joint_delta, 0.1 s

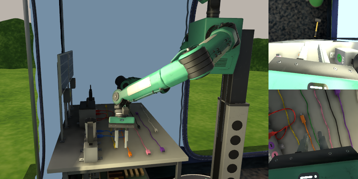R joints 31 0 -40 77 0 -114 123, 586 -85 89, 2 -39 -92, -100 0 -2, 28. L joints 67 54 -99 89 -122 77 -45, 570 450 84, 1 37 -93, 100 -1 0, 28. Torso joints 800. Base. Camera 541 1326 509, -3 -98 -20, -100 2 2

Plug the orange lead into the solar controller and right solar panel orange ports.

R501499500498500501500500 L500500500498500499499500 B507451530
